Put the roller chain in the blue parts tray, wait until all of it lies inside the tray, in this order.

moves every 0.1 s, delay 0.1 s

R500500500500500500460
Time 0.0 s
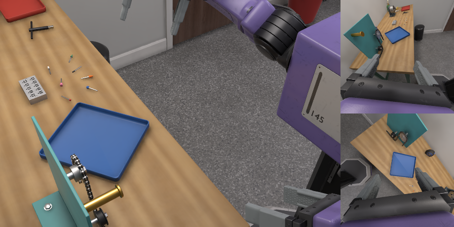C545 R489606418469589467405468503094e516616495 L539637336434547559575536555094e654611274

R499503498499501500460
R498509494497504500460
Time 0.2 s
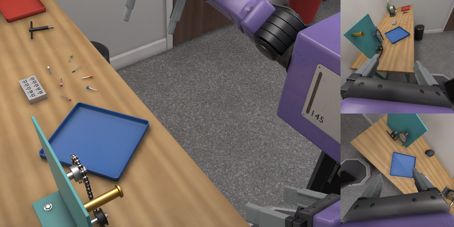C545 R489606418469589467405468503065e516616495 L539637336434547559575536555094e654611274

R494520487495508500481
R490531480491513500500
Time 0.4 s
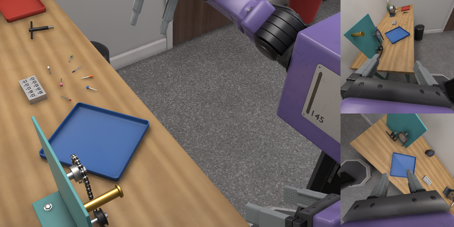C545 R489607417468588466405468505036e516616496 L539637336434547559575536555094e654611274

R487541474488516499500
R486547470486519499500
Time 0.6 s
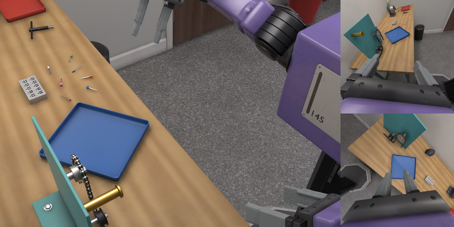C545 R488610415466587465406468511035e517618496 L539637336434547559575536555094e654611274

R484549468485520499500
R483550468485520499500
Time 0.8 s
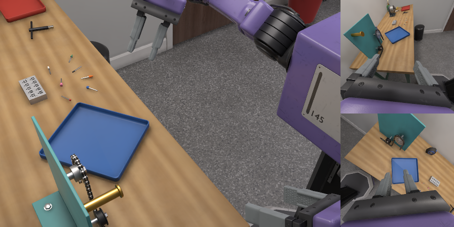C545 R485620409462584462408471526035e518621497 L539637336434547559575536555094e654611274

R481549468484520499500
R480549469484520499500
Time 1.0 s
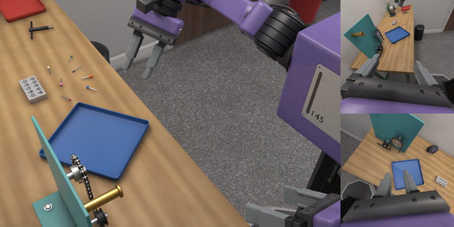C545 R482627404458582460411473538035e518623498 L539637336434547559575536555094e654611274

R477548469484521500500
R475547470485521500500
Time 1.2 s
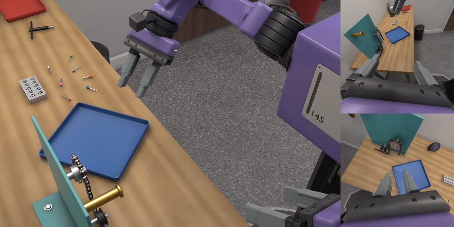C545 R478635399454578458416478550035e518625498 L539637336434547559575536555094e654611274

R473546470485521500500
R472546471485520500500
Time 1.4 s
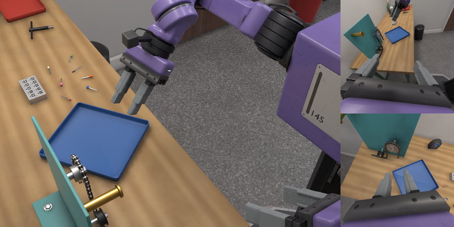C545 R475641396451576458421481558035e517625498 L539637336434547559575536555094e654611274

R471545472485520500500
R471544473485520500500
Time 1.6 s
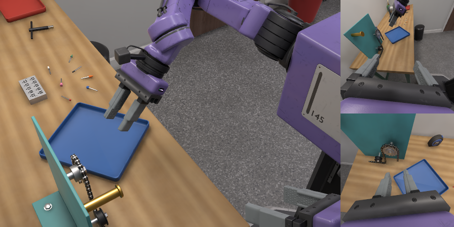C545 R471648391446573458428486568035e515624495 L539637336434547559575536555094e654611274

R474538476487517500500
R480530481489514500500
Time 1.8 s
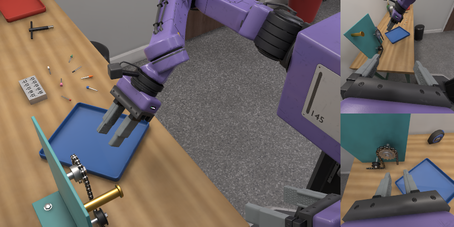C545 R465657386440569458438494578035e512623492 L539637336434547559575536555094e654611274

R487519488
R493510494496505500500
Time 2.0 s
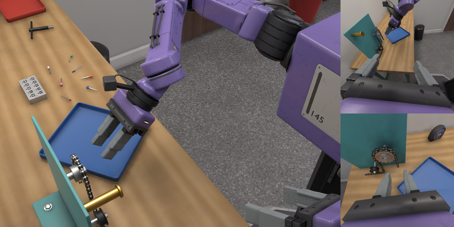C545 R462662383438567459444498583035e509622489 L539637336434547559575536555094e654611274

hold
hold
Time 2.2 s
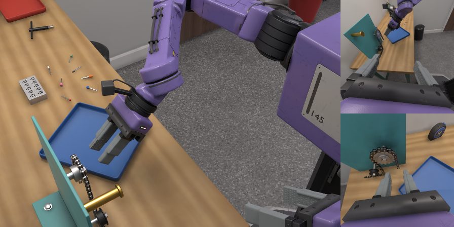C545 R461663382436566459446500584035e508622487 L539637336434547559575536555094e654611274

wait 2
R497503498
R493507496
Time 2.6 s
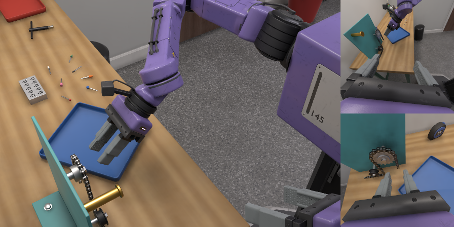C545 R461663382436566459446500584035e507622487 L539637336434547559575536555094e654611274

R486514492
R481520489
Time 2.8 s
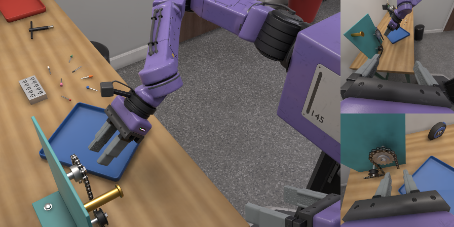C545 R460664381436566459447500585035e507622486 L539637336434547559575536555094e654611274

R477525486500501500500
R475526485
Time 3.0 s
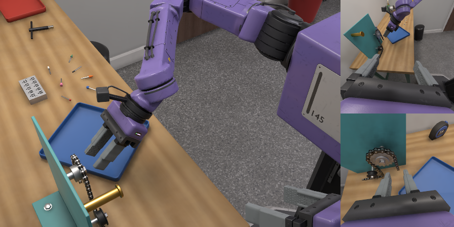C545 R457667380436566460447500585035e506621484 L539637336434547559575536555094e654611274

R476525485
R478522486
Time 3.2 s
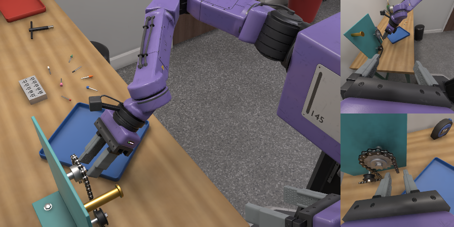C545 R454670378436566460447500585035e503621481 L539637336434547559575536555094e654611274

R483518489
R487513492e494506490
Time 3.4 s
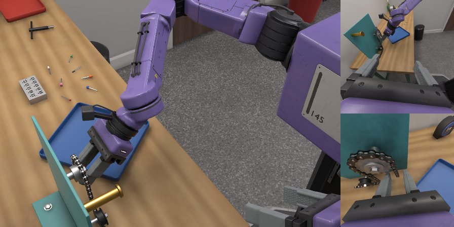C545 R449675375436566460447500585035e501621477 L539637336434547559575536555094e654611274

R493508495e497504495
Re498505497
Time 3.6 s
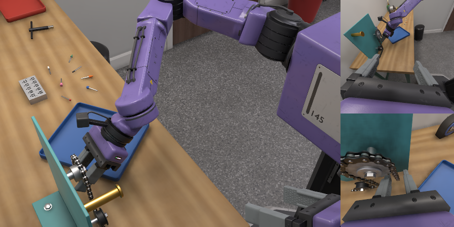C545 R447677374436566460447500585035e500621475 L539637336434547559575536555094e654611274

hold
hold
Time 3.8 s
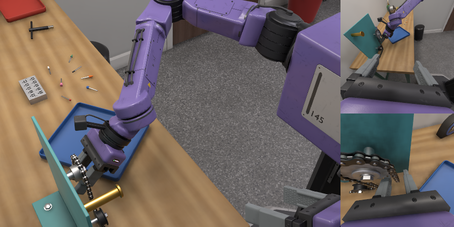C545 R446678373436566460447500585035e500622475 L539637336434547559575536555094e654611274

hold
hold
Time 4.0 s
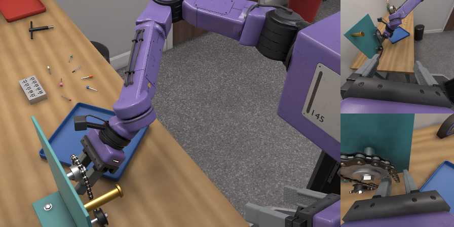C545 R446678373436566460447500585035e500623474 L539637336434547559575536555094e654611273

R500500500500500500466
hold
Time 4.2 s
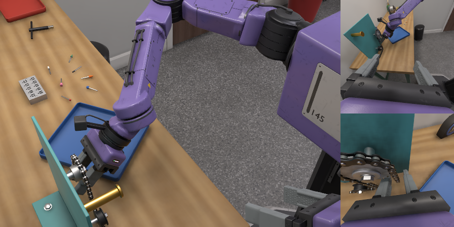C545 R446678373436566460447500585035e500623475 L539637336434547559575536555094e654611273

hold
hold
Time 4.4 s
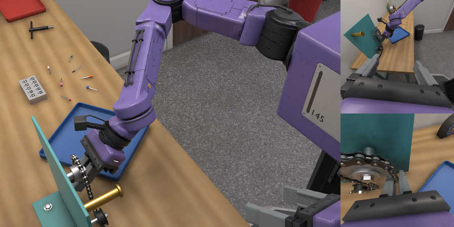C545 R446678373436566460447500585014e500623475 L539637336434547559575536555094e654611273

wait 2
R498499503
R495497508
R491492515
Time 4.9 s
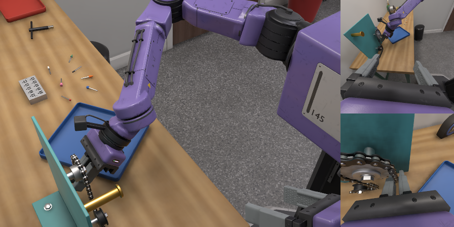C545 R446678373436566460447500585014e500623475 L539637336434547559575536555094e654611273

R487484521
R486473522
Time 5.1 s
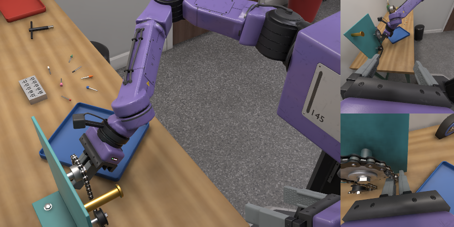C545 R445678375436566460447500585014e500623476 L539637336434547559575536555094e654611273

R487464520
R491455513
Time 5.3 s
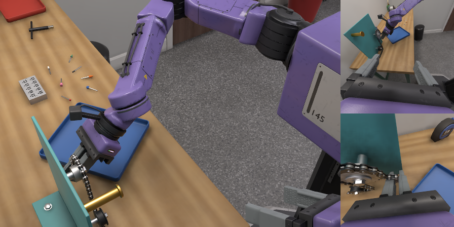C545 R443674378436566460447500585014e502622479 L540637336434547559575536555094e654611273

R496450506
R503441498
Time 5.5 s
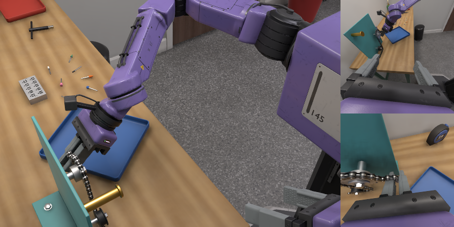C545 R441670381436566461447499585014e503621481 L539637336434547559575536555094e654611274

R508445490
R513453480
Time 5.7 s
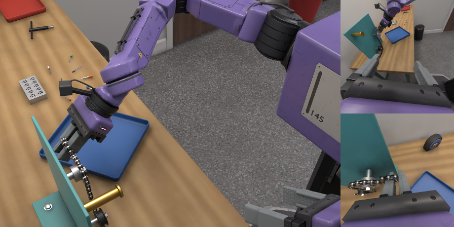C545 R441660381436566460447500585014e504620482 L539637336434547559575536555094e654611273

R518461471
R522471463
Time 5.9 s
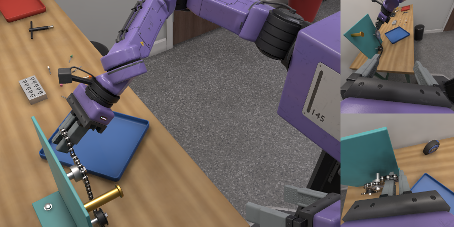C545 R442654380436565460447500585014e504617481 L540637336434547559575536555094e654611273

R527482459
R529491456
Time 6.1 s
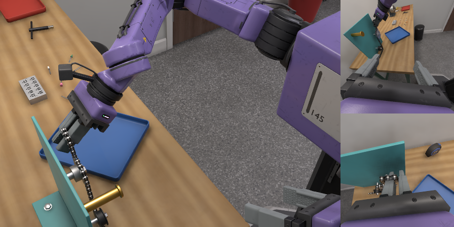C545 R445647374436566460447500585014e502614477 L539637336434547559575536555094e654611273

R530499455
R528497456
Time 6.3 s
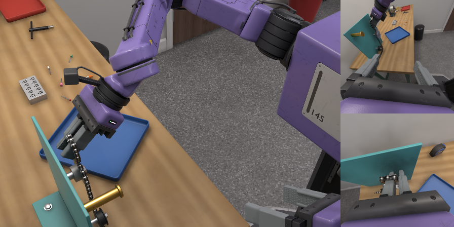C545 R449645369436566460447500585014e500611471 L539637336434547559575536555094e654611273

R525492461
R519481471
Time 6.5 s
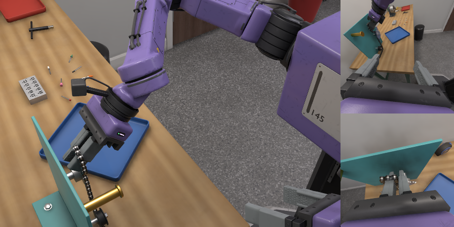C545 R454645360436566460447500585014e498608465 L539637336434547559575536555094e654611273

R511470484
R502460497
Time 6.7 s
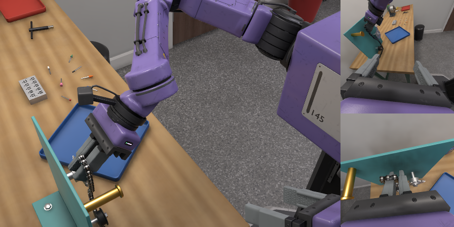C545 R458643354436566460447500585014e497606460 L539637336434547559575536555094e654611273

R496453508
R492447515
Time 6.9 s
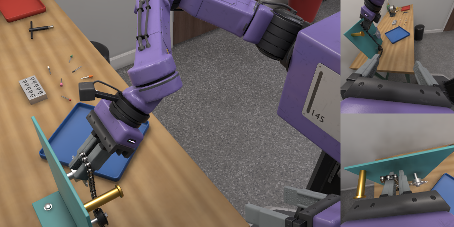C545 R459639353436566460447500585014e498603458 L539637336434547559575536555094e654611273

R491443521
R492441525
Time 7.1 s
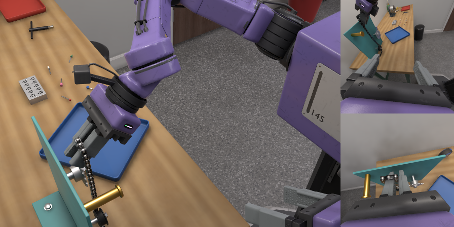C545 R457629355436566460447500585014e499601460 L539637336434547559575536555094e654611273

R495440528
R498447531
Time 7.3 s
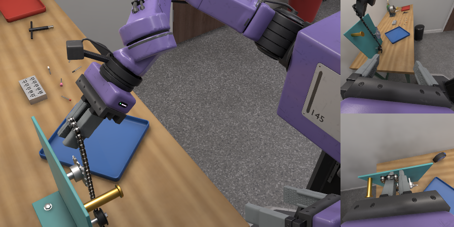C545 R456620358436566460447500585014e501599462 L539637336434547559575536555094e654611273

R499459533
R500474536
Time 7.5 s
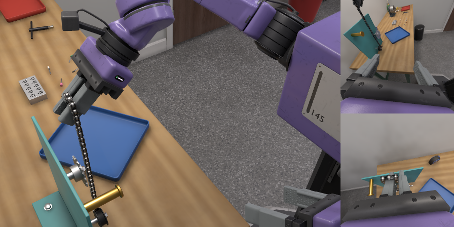C545 R455611363436566460447500585014e503597465 L539637336434547559575536555094e654611273

R500486539
R499495543
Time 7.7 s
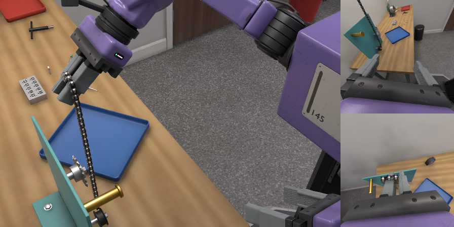C545 R455606367436566460447500585014e504597469 L539637336434547559575536555094e654611273

R496498548
R493500553
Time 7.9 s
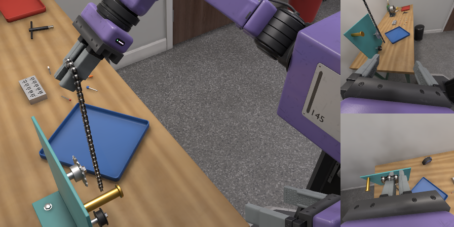C545 R456604373436565460447500585014e506599474 L539637336434547559575536555094e654611273

R489500556
R484500558
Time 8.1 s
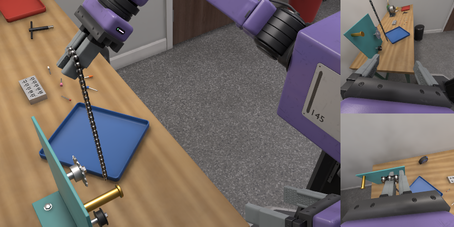C545 R455604383436565460447500585014e507602480 L539637336434547559575536555094e654611273

R479500559501500499500
R476500558
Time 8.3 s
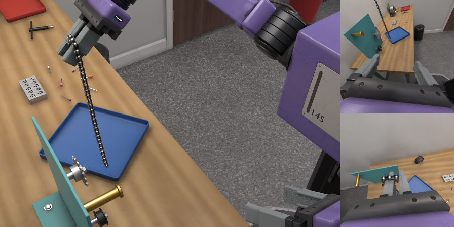C545 R453604390436565460447500585014e510606485 L539637336434547559575536555094e654611273

R474500556
R475500552
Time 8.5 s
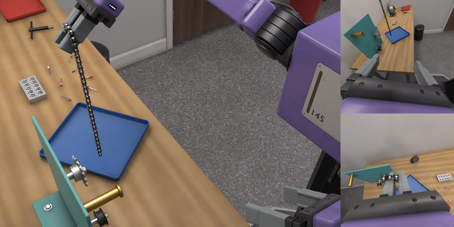C545 R449604401436566460447500585014e512611490 L539637336434547559575536555094e654611273

R475500547
R478499541
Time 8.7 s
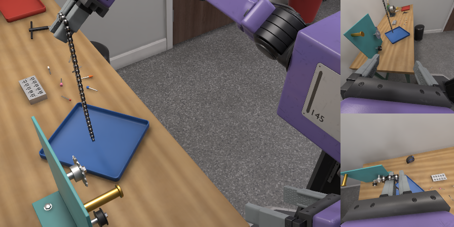C545 R445604410437566460447500585014e514614493 L539637336434547559575536555094e654611273

R480500536
R483500530
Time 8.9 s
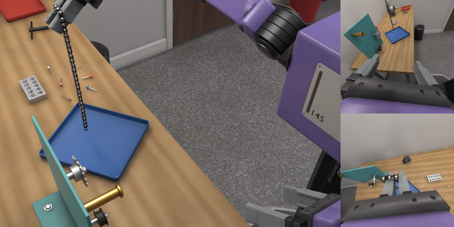C545 R441604417437566460447500585014e515617495 L539637336434547559575536555094e654611273

R486500525
R489499519
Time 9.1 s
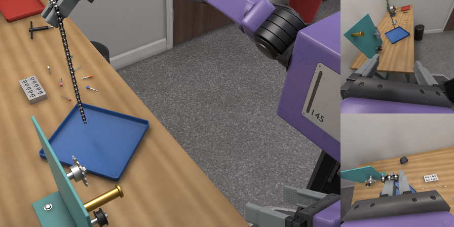C545 R438604422437566460447500585014e516618496 L539637336434547559575536555094e654611273

R492499513
R495499508
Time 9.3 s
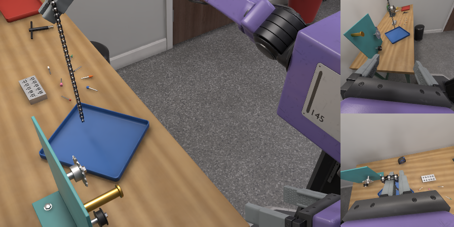C545 R436604426437566460447500585014e516619496 L539637336434547559575536555094e654611273

hold
hold
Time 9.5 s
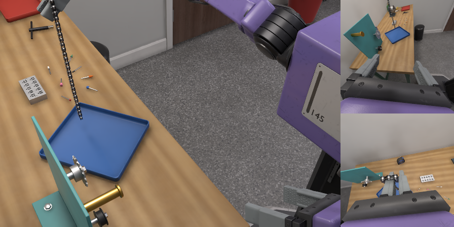C545 R435604427437566460447500585014e516620496 L539637336434547559575536555094e654611273

hold
hold
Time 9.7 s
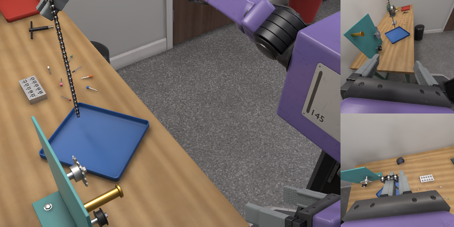C545 R435604428436566460447500585014e517620496 L539637336434547559575536555094e654611273

hold
hold
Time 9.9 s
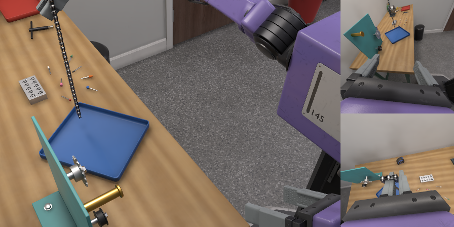C545 R435604428436566460447500585014e517620496 L539637336434547559575536555094e654611273

hold
hold
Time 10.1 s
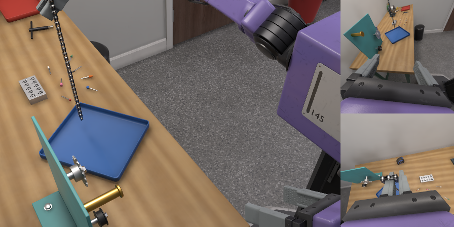C545 R435604428436566460447500585014e517620496 L539637336434547559575536555094e654611273

hold
hold
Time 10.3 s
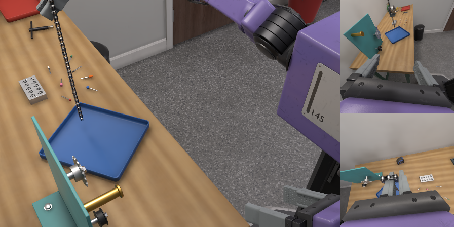C545 R435604428436566460447500585014e517620496 L539637336434547559575536555094e654611273

hold
hold
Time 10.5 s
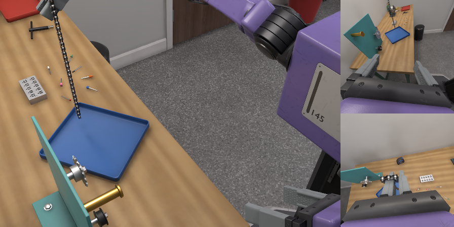C545 R435604428436566460447500585014e517620496 L539637336434547559575536555094e654611273

hold
hold
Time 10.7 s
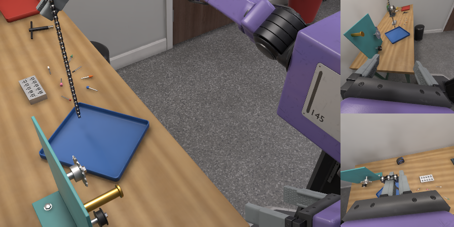C545 R435604428436566460447500585014e517620496 L539637336434547559575536555094e654611273

hold
hold
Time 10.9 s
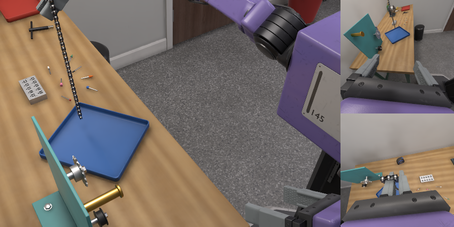C545 R435604428436566460447500585014e517620496 L539637336434547559575536555094e654611273

hold
hold
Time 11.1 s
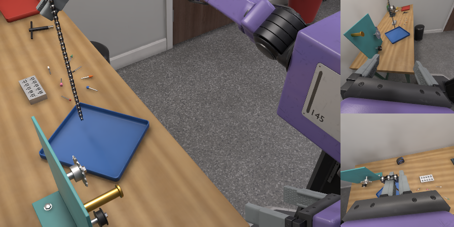C545 R435604428436566460447500585014e517620496 L539637336434547559575536555094e654611273

hold
hold
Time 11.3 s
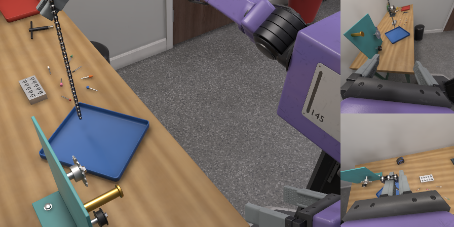C545 R435604428436566460447500585014e517620496 L539637336434547559575536555094e654611273

hold
hold
